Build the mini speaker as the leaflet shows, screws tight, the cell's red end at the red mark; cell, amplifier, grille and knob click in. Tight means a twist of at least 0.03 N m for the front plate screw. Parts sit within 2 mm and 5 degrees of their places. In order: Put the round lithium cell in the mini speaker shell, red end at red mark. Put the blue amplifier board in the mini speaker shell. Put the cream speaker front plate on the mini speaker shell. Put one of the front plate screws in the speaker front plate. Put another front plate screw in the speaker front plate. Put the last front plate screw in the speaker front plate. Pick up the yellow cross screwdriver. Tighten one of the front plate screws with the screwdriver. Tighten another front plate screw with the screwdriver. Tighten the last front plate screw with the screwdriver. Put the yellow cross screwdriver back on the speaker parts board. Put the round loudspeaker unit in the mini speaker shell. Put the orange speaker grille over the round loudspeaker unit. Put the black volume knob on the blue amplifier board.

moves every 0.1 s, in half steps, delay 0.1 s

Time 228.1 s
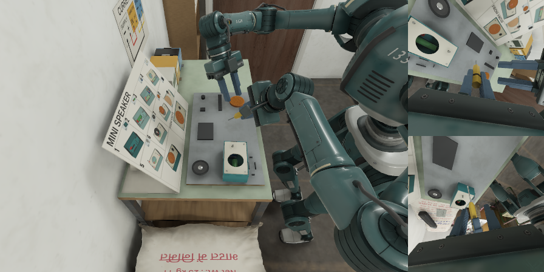C552 R522621377531587461578500562036e553594453 L529624365464580548475442578016e559582264

R506520479 L499500504518474487500
R505514493 L498500502509488494500
hold
L502500500500498500500
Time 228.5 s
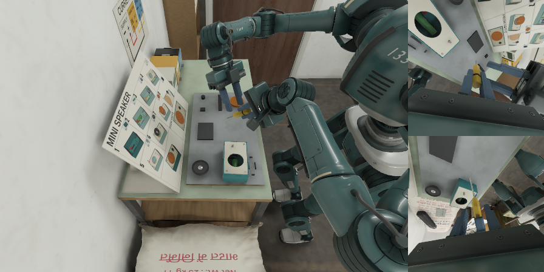C552 R523624371531587461578500562036e552595449 L528624366461577551453436561016e559586264

hold
L500500500
R502502500
R505514495
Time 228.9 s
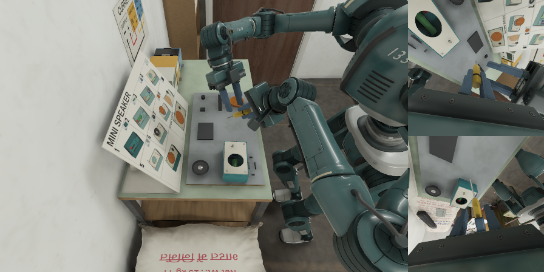C552 R523624371531587461578500562036e552595449 L529624366461577550453436561016e559586264

R508526488502500498495
R510528486
R508524488
R505514493
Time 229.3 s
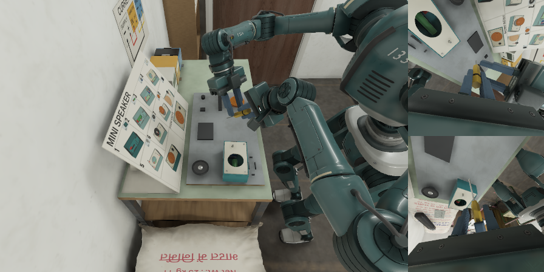C552 R525628369532587462578499562031e552597448 L528624366461577550453436561016e559586264

R502506498
hold
R500500502500500500468
hold
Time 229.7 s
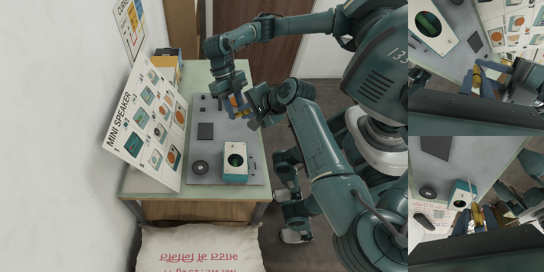C552 R526630368532587462578499562031e553598448 L529624366461577550453436561016e559586264

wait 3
R500500500
hold
hold
L500500500500500500514
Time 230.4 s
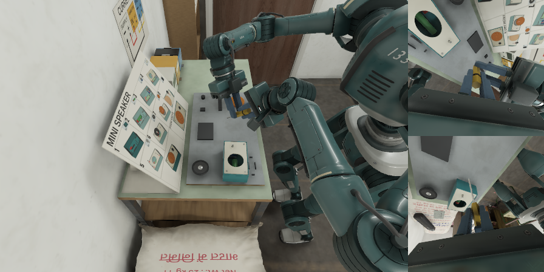C552 R526630368532587461578499562017e553598448 L529624366461577550453436561016e559586264

hold
hold
hold
R499506506501496506500 L503492495
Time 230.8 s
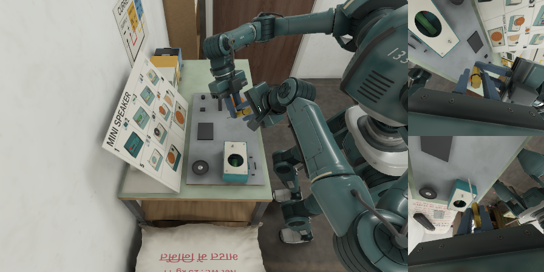C552 R526630368532587462578499562017e553598448 L529624366461577550453436561030e559586264

R497516519503488516500 L512480486
R497530539505476530500 L517468469496502501500
R494544560510466543500 L522464449489508504500e528466465
R493556574515456552500 L513486427473520507500e536462461
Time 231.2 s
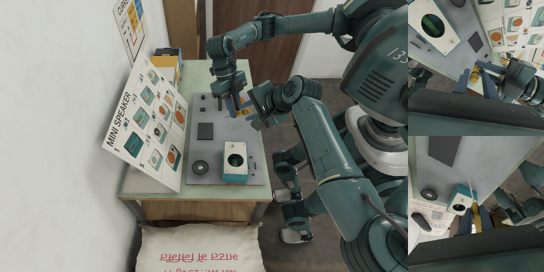C552 R525634373525591466572507569017e554599452 L531620363461577550453437562030e562584261

R492562581522450555500 L499524403451534511500
R493562585528446554500 L488552388439544513500
R491560585531446551500 L486558385437548511500
R492556581533450547500 L489554392440546506500
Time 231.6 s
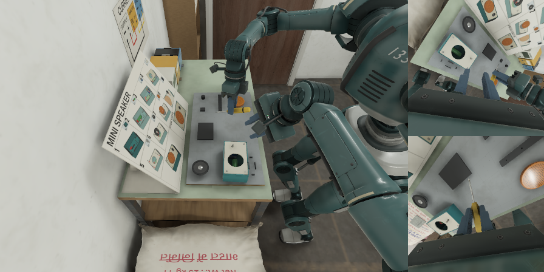C552 R523648392491599485531517593017e563599468 L531625340465589529478462590030e571578251

R494550570531456539500 L489546404447542501500
R495542552525468528500 L491536426459534499500
R497536529515482516500 L493526448471522499500
R498526514507492507500 L497514470484512499500e504492497
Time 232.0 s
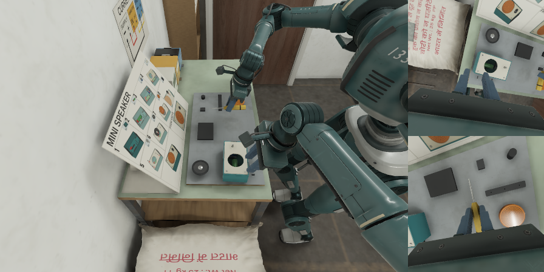C552 R521658405468595498501502600017e569601475 L530634322469595507506495600030e575579248

L500506486494506499500
R500502502
hold
hold
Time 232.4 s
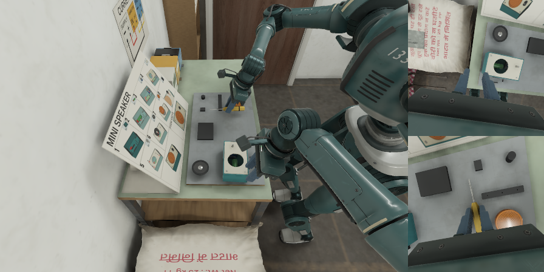C552 R521661406467594499499500600017e569601475 L529635319470595503510500599030e575578248

R500512500500500502500
R500524498
R500526498500500502500
R498518500
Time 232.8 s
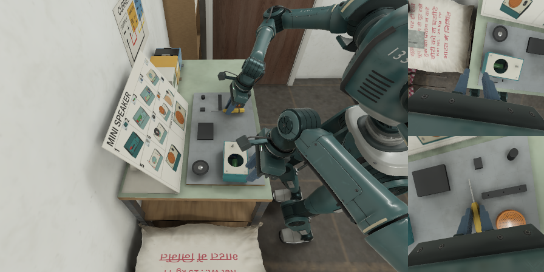C552 R521664406466594499498500600017e569603475 L529635319470595503510500600030e575578248

R500510502
hold
R500500500
hold
R500500500500500500513
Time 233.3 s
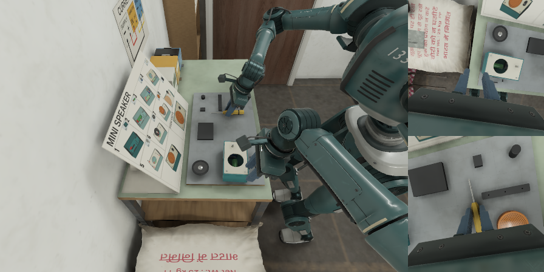C552 R521666406465594499499500600017e570604475 L529635319470595503510500600030e575578248

hold
hold
hold
R500496500 L498502502500500500540
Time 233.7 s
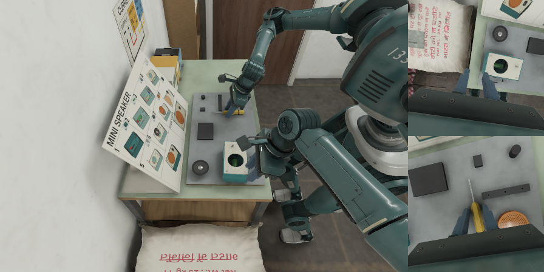C552 R521666406465594499498500600030e570604475 L529635319470595503510500600030e575578248

R500484500 L487506508498502500540
R503466504 L472514515498502500540
R513444514500500498500 L452524529500504502533
R523426526499498496500 L436532540500508502500
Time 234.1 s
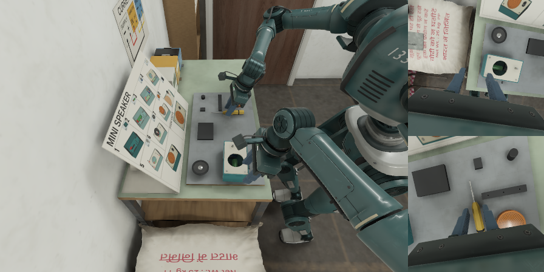C552 R521662406465594500499500600030e570602475 L527636321470595503511500599052e572578250

R528414534499496496500 L425536548500508502500
R531408535501496496500 L416540551501508504500
R530416533501496496500 L414540552501510504500
R528434530501496496500 L419540549501510504500
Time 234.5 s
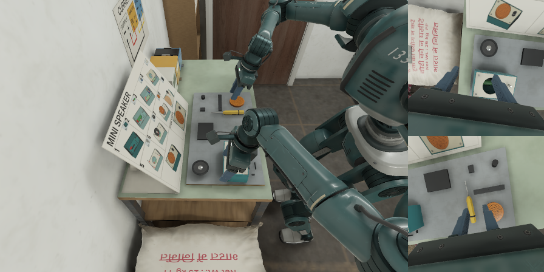C552 R526644413467594499496500600030e574594483 L511644330469595505516500599076e562582261

R525460526 L434538540501508504500e467516555
R520482519500498498500 L450534529e477514543
R510494510500498498500 L471530517500502502500e486514527
L489528506500502502500e495512509
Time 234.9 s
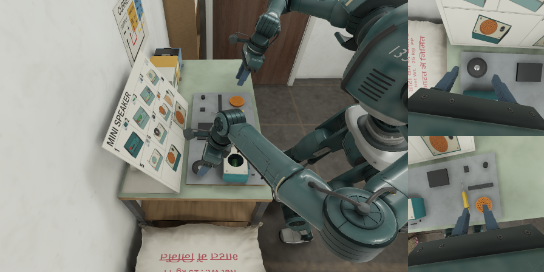C552 R532635418469595498494500600030e580588488 L496652339468594507522500598076e554586272

Re498494498 L496516501
hold
hold
hold
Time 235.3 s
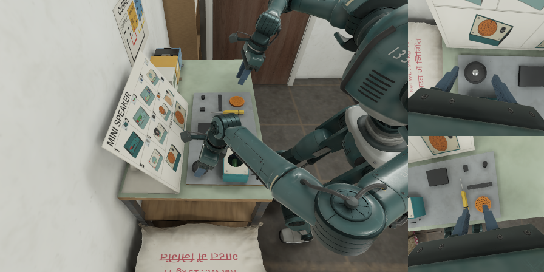C552 R532634419469595498494500600030e580588488 L495656340467594507523500597076e553588274

L498512500
R502500500 L494522503500500502495
L494526503
L494522503
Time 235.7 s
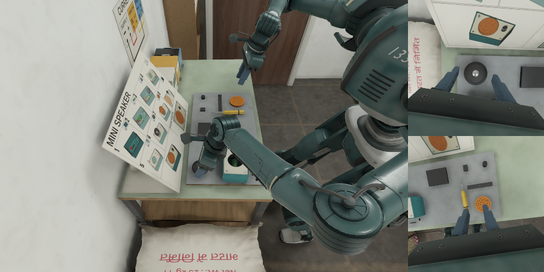C552 R532634419469595498494500600030e580588488 L494659340467594507522500597071e553589274

L496514501
hold
hold
L500500500500500500460
L500500500500500500460
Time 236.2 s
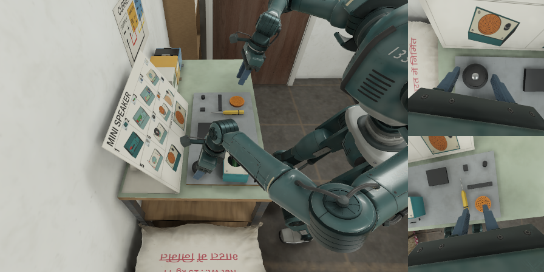C552 R532634419469595498494500600030e580588488 L494662340466594507523500597071e553590275

L500500500500500500460
L500500502500500500460
L500500502500500500490
L500500500500500500490
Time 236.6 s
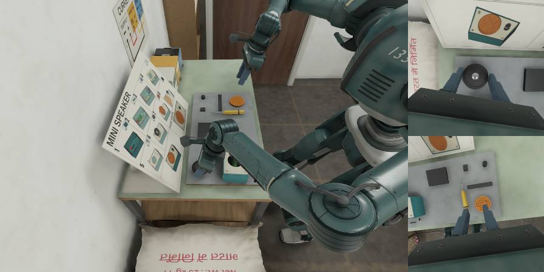C552 R532635419469595498494500600030e580588488 L494662340466594507523501597057e553591275

L500496500500500500490
L502486500
L504470499
L512452500502496500500
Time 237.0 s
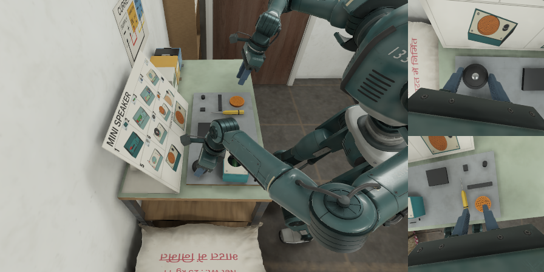C552 R532635419470595498494500600030e580588488 L494659340466594507523501597057e553589275

L527440501502494500500
L553438503500490500500
L578442505500488498500
L592454504500484498500
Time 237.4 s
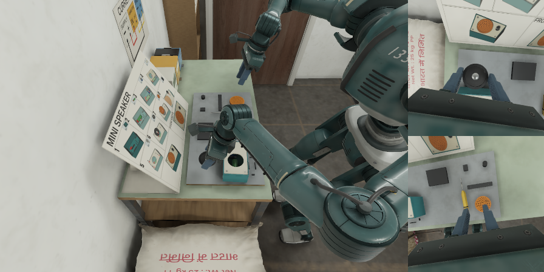C552 R532635419470595498494500600030e580588488 L502647341466594506517500599057e554585271

L594470504500484500500
L580490504500486500500
L562508503500490498500
L535522502498494498500e498502500
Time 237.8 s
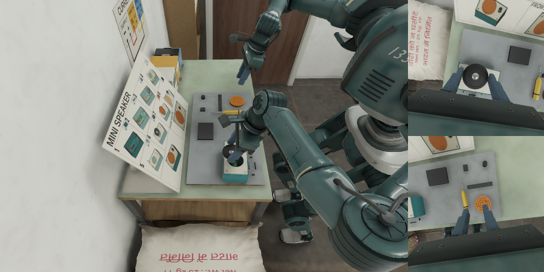C552 R532634419470595498494500600030e580588488 L521643342465594502506500600057e557583267

L512526500
L502518500
hold
R500500500
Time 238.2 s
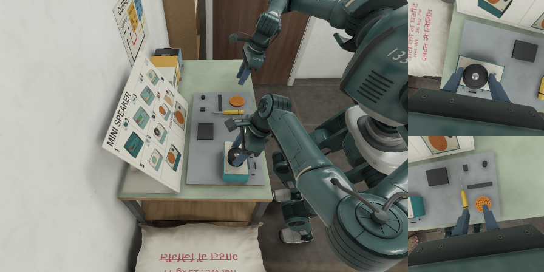C552 R532634419469595498494500600030e580588488 L523646342465594501505501600057e556583268

hold
L500502500
L498510500
L498520502
L498526502
L498524500
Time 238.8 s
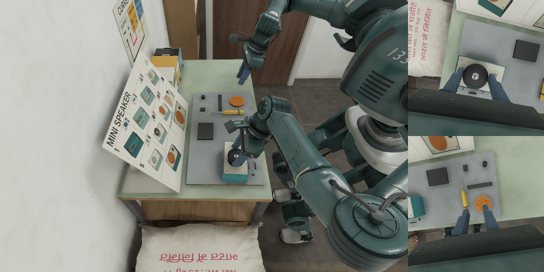C552 R532635419469595498494500600030e580588488 L523649342466594501505501600057e556585268

L500520500
L500514500
hold
L500502500
